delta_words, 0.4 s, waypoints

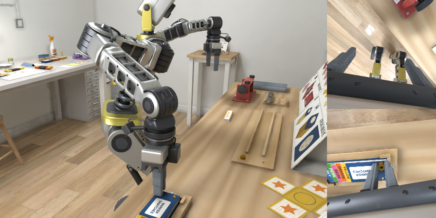R -7 393 574, 0 100 0, 28 0 96, 15. L 246 268 1439, 0 100 0, 16 0 -99, 110. Base. Camera 435, 0 33 94, 100 -1 0

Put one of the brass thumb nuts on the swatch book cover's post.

R down 1 cw 53 close 8 L right 0
